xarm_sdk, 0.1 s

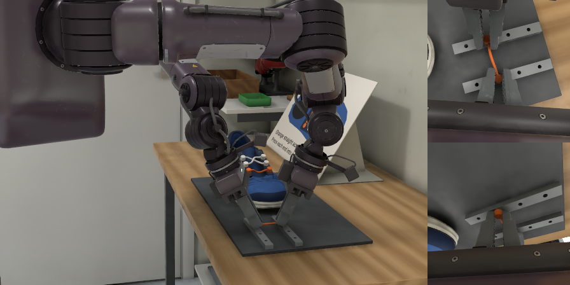R 494 -141 32, -28 22 -93, -63 -77 0, 10. L 439 -123 33, 38 -31 -87, -64 -77 0, 10. Base. Camera -234 -967 474, 54 80 -25, 83 -56 1
right.set_servo_cartesian([493.7, -141.2, 32.3, 179.7, 21.0, -39.5])
right.set_gripper_position(76)
left.set_servo_cartesian([438.7, -122.7, 32.5, -179.9, -29.5, -39.7])
left.set_gripper_position(78)
base.move(0.0, 0.0, 0.0)

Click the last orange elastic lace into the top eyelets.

right.set_servo_cartesian([494.2, -141.5, 40.3, 179.7, 20.9, -39.5])
right.set_gripper_position(0)
left.set_servo_cartesian([439.5, -122.2, 40.6, -180.0, -29.6, -39.7])
left.set_gripper_position(0)
base.move(0.1, 0.1, 0.0)
